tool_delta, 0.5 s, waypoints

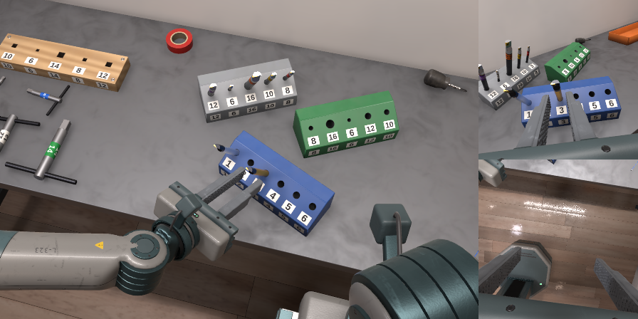R 104 551 61, 0 100 0, 97 0 -25, 128. L 4 765 387, 58 43 70, 77 0 -64, 28. Camera 870, -1 87 49, 100 1 0

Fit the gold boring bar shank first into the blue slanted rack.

R500500500 L500500552500500500500
